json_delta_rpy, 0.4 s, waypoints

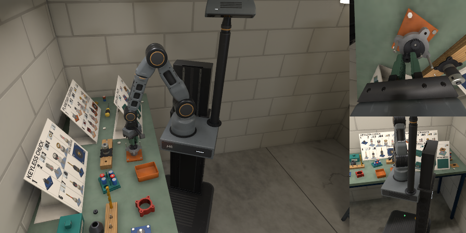R 183 -263 84, 0 0 -100, 92 -40 0, 16. Base. Camera 1129 223 915, -82 -21 -54, -26 97 1

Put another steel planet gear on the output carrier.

{"arm": {"position": {"x": -0.2, "y": 0.5, "z": -7.5}, "rotation": {"roll": 0.1, "pitch": -0.5, "yaw": 0.0}, "grip": 0.00}, "base": {"forward": 0.2, "left": 0.0, "turn_left": 0.0}}
